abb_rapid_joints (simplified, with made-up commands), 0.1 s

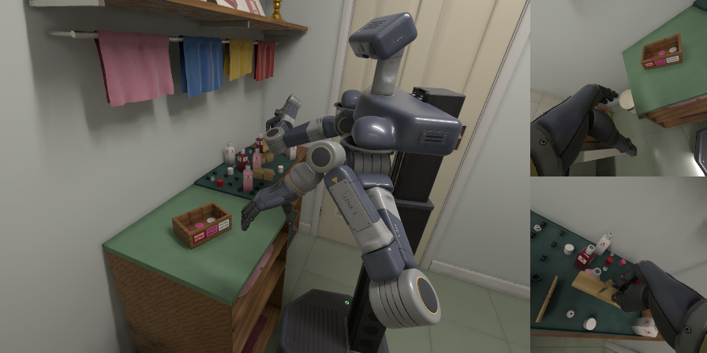R joints 9 69 69 93 -35 -93 -60, 429 -554 213, 0 -1 -100, 89 -46 0, 0, tips 15 40 124, 25 53 126, 6 55 125, -10 40 58, -21 41 52. L joints 101 63 -54 144 79 -101 28, 293 293 264, 0 0 -100, -100 0 0, 96, tips 15 12 123, 21 -106 124, 4 -106 125, -13 -107 122, -28 -104 102. Torso joints 580. Base. Camera 217 838 678, 15 -88 -45, -98 -19 4
T_ROB_R: MoveAbsJ [9.4,69.4,68.8,92.6,-35.1,-93.0,-59.6], v10, fine, tool0;
T_ROB_R: g_MoveTo 0.0;
T_ROB_R: Set_thumb [14.7,40.2,123.9];
T_ROB_R: Set_index [24.6,53.2,125.9];
T_ROB_R: Set_middle [5.9,54.9,124.7];
T_ROB_R: Set_ring [-9.7,40.4,57.8];
T_ROB_R: Set_little [-21.5,40.5,52.0];
T_ROB_L: MoveAbsJ [100.8,63.0,-54.4,143.9,79.2,-101.0,28.3], v10, fine, tool0;
T_ROB_L: g_MoveTo 96.0;
T_ROB_L: Set_thumb [15.1,12.0,123.1];
T_ROB_L: Set_index [21.1,-105.7,124.2];
T_ROB_L: Set_middle [4.0,-106.2,125.3];
T_ROB_L: Set_ring [-12.5,-106.9,121.5];
T_ROB_L: Set_little [-28.1,-104.4,102.2];
Set_torso [579.6];
Set_base [0.0,0.0,0.0];

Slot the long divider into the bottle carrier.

T_ROB_R: MoveAbsJ [0.3,68.6,67.5,99.3,-37.8,-94.4,-54.6], v400, fine, tool0;
T_ROB_R: g_MoveTo 0.5;
T_ROB_R: Set_thumb [24.6,89.7,87.3];
T_ROB_R: Set_index [15.9,24.9,109.2];
T_ROB_R: Set_middle [4.1,30.2,108.2];
T_ROB_R: Set_ring [-9.7,40.7,57.6];
T_ROB_R: Set_little [-21.3,41.0,51.4];
T_ROB_L: MoveAbsJ [100.8,63.0,-54.4,143.9,79.3,-101.0,28.3], v10, fine, tool0;
